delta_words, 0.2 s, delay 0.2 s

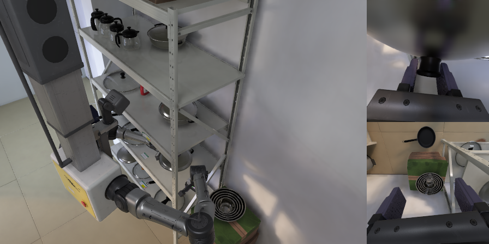R 83 1194 795, 0 100 0, -76 0 65, 94. L -25 1349 1217, 76 65 10, -13 0 99, 38. Base. Camera 1484, 1 66 75, 100 -1 0

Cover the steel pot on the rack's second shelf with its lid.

R right 0 L right 5 down 1 away 105 ccw 14 close 38 B500500500
